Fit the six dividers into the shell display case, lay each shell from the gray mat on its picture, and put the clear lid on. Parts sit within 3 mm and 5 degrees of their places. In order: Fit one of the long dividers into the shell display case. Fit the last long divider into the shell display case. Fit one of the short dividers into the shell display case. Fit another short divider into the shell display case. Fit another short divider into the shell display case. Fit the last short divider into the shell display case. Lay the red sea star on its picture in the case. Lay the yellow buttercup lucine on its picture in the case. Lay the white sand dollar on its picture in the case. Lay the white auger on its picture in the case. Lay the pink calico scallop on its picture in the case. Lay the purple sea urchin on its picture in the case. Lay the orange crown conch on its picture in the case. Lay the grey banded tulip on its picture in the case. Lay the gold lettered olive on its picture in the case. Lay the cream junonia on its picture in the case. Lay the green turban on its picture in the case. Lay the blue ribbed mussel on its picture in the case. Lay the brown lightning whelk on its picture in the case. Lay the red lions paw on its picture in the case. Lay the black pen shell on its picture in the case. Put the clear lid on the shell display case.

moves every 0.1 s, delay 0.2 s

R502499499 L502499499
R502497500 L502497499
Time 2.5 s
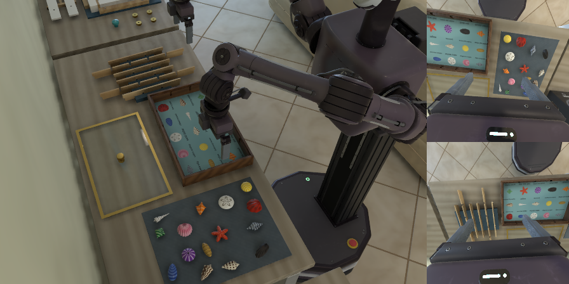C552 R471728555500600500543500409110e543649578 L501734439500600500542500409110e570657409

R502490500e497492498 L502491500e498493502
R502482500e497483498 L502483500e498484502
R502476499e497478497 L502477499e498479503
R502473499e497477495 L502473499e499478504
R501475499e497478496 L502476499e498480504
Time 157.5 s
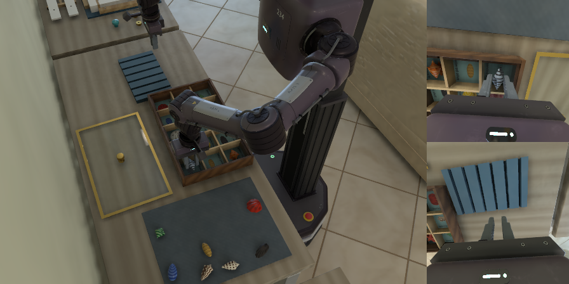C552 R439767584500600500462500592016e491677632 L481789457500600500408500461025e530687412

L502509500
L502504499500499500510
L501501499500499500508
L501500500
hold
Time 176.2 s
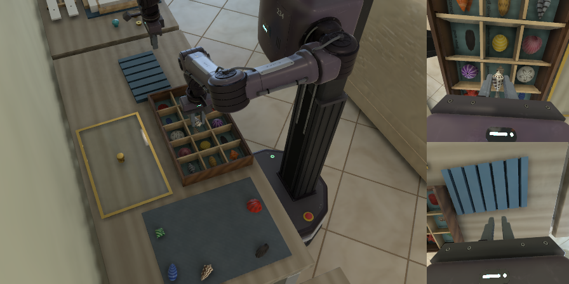C552 R439767584500600500462500592016e491677632 L484785500500600500407500463025e510683439

L501499499
hold
hold
L502504500
L502509499
L501513499
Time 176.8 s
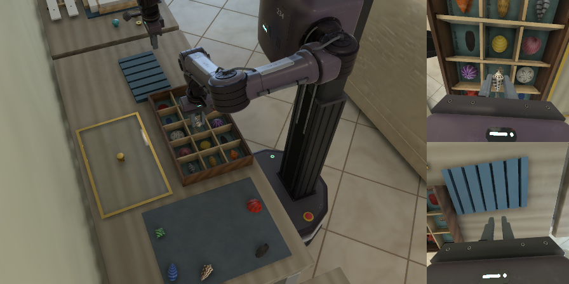C552 R439767584500600500462500592016e491677632 L484785499500600500407500463025e510682438

L501515500
L501515500
L501513499
L502509499
L501504500501500500510
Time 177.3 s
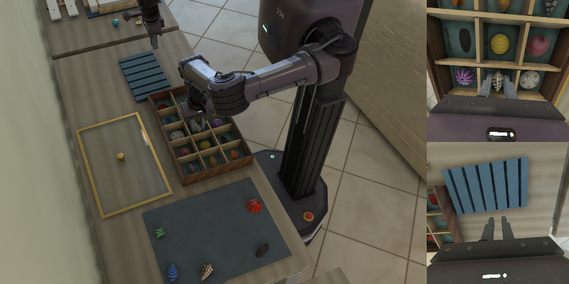C552 R439767584500600500462500592016e491677632 L484793499500600499407500463025e510687440

L501501500501500500508
hold
hold
hold
hold
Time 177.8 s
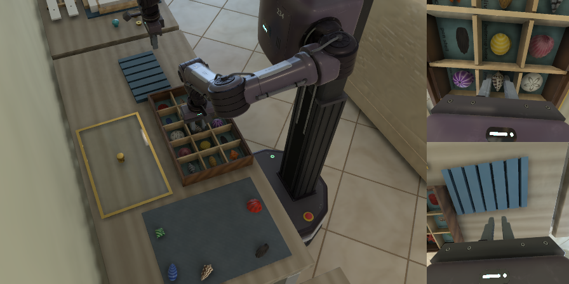C552 R439767584500600500462500592016e491677632 L484795499500600500407500463033e510689440

hold
hold
L501491499
L501481499
L502471497
L503465492e502477490
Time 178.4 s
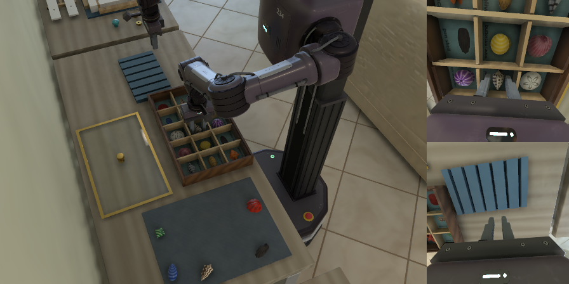C552 R439767584500600500462500592016e491677632 L484792499500600500407500463033e511688439

L504466477500502500500
L505472460500504500515
L507483446500505500500
L509492438500506500500
L509497436500507500500e534488461
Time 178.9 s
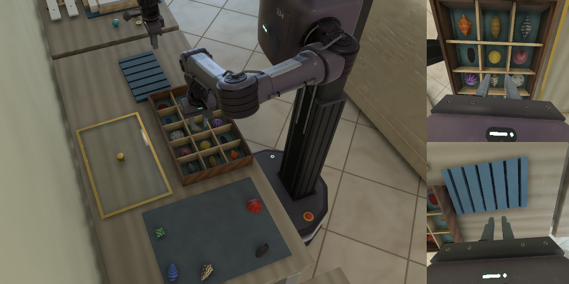C552 R439767585500600500462500592016e491677632 L486776486500600500406500467033e515677428

L509499436500507500500e536489465
L509499436499506500500e537493469
L509500436499506500500e538494473
L509500436500506500500e538496477
L509499436500506500500e536497481
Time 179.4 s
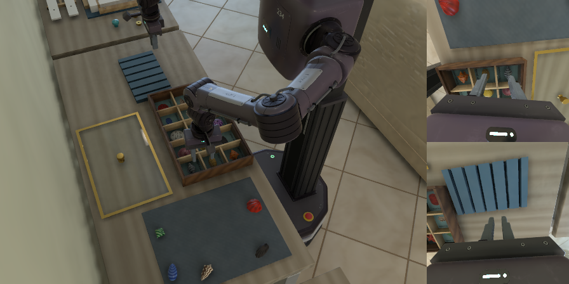C552 R439767584500600500462500592016e491677632 L491774451500600500402500479048e536670406

L509500435500506500500
L508500435499507500500e531506487
L509500436499507500500
L509500436500506500500
L508499436500506500500e515505496
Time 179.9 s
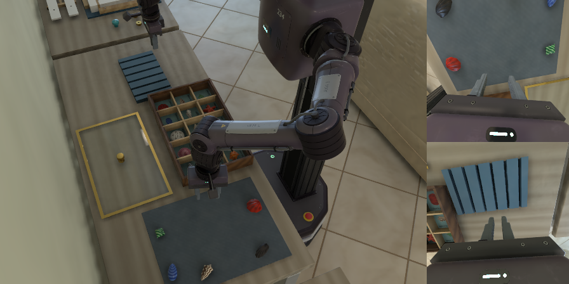C552 R439767584500600500462500592016e491677632 L496775415500600500400500491048e558670396

L508499437499507500500e511506497
L508500443499506500500
L507502450499505500500
L505508464500504500500
L504512478
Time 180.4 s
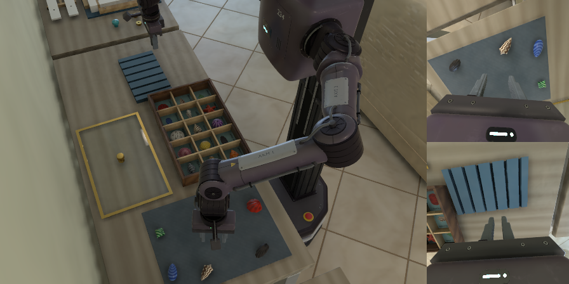C552 R439767584500600500462500592016e491677632 L501775381500600500400500503048e567673394

L502511490499501500500
L501508497e496509499
hold
hold
L501499501
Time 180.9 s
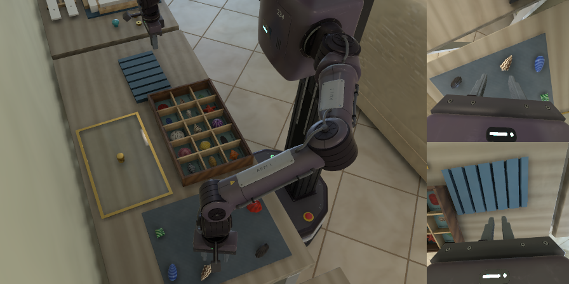C552 R439767584500600500462500592016e491677632 L502780372500600500400500506048e565676394

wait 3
L501500501
L501500502
hold
L501499501
hold
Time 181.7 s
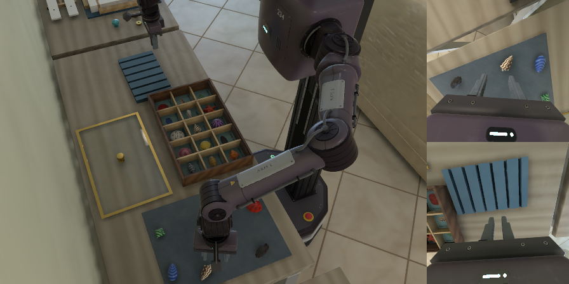C552 R439767584500600500462500592016e491677632 L502781372500600500400500506048e565677394

hold
B500499495
B502497482
B504495465
B505493450
B505492442
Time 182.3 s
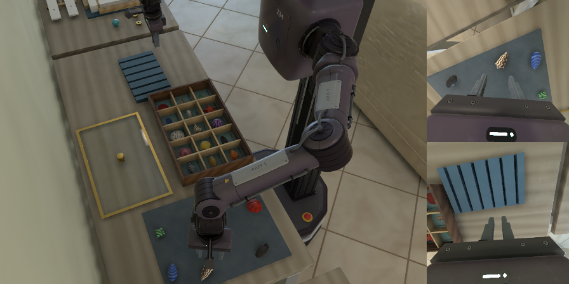C552 R441767589500600500465500594016e493677634 L496781375500600500400500509048e562677394

B505491441
B505492447
B504494460
B502497477
hold
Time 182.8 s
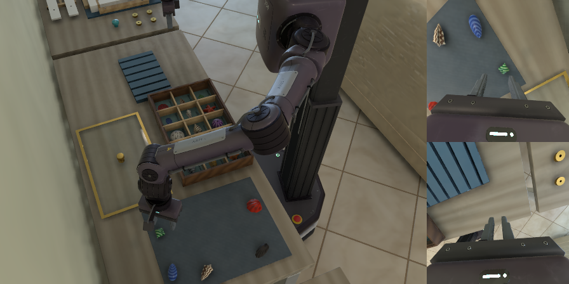C552 R452768620500600500485500599016e513677651 L462780399500600500405500530048e530677403

hold
hold
hold
hold
L502503497
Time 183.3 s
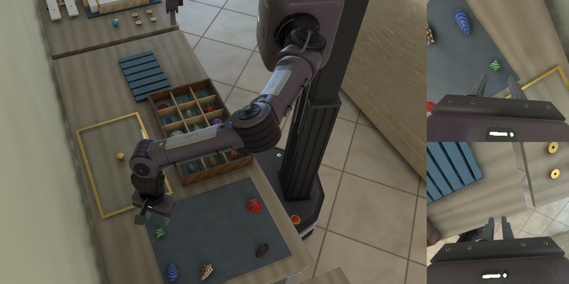C552 R454767622500600500488500599016e517677654 L459781401500600500405500532048e525677405

L503508492
L504514490500499500500
L504517490
L503519493
L501518497
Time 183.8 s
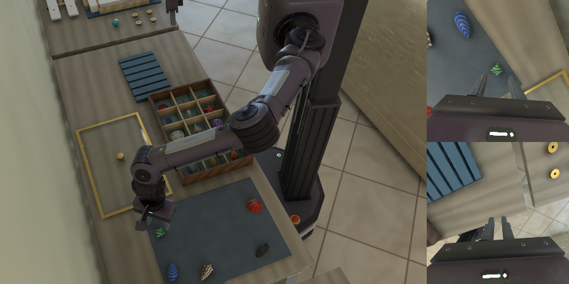C552 R454767623500600500488500599016e517677654 L459785398501600500405501532048e524678406

L501515499
L501512500
L501508501
L501503500
R501499500
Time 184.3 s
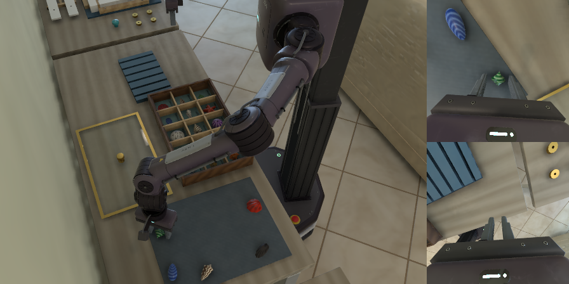C552 R454767623500600500488500599016e517677654 L460794397500600500405500532048e522683407

hold
L501500501500500500480
hold
L501499500
hold
hold
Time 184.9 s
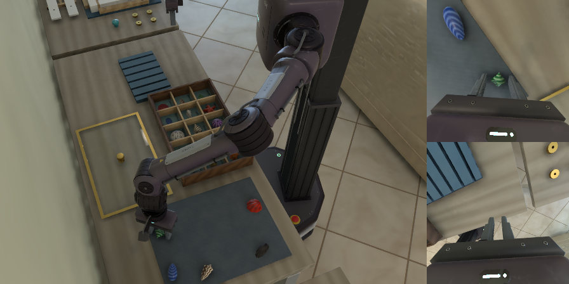C552 R454767623500600500488500599016e517677654 L460795397500600500405500532048e521684407

hold
hold
hold
L501490501
L502480501
L502469503500499501500
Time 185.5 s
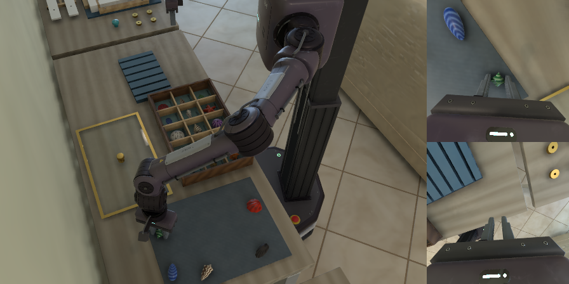C552 R454767623500600500488500599016e517677654 L460795397500600500405500532032e521683407

L503463509500498500500
L507464525500496500500
L510471543500494500500e510487496
L512482556500493499500
L513492563500492499500
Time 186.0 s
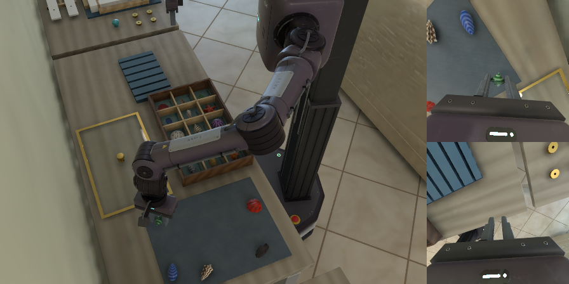C552 R454767622500600500488500599016e517677654 L461779402499600500404500528032e528677404

L515498566500491500500
L515499566501491500500
Re497500498 L515500566501491500500e478500511
L514500565501491500500e471499517
L514500565500491500500
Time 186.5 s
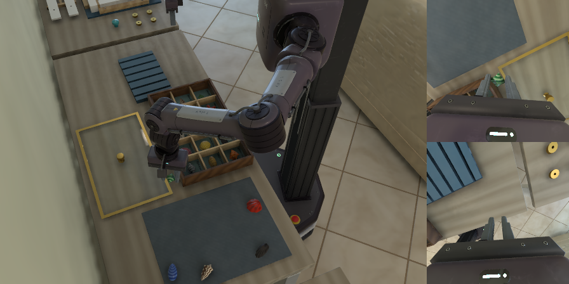C552 R454767623500600500488500599016e517677654 L467774437500600499401500513032e527676404

L515500566500490500500
L515499565501490500500
L515499564501491500500e462506534
L514500565501491500500e461504542
L514500565501491500500e461498550
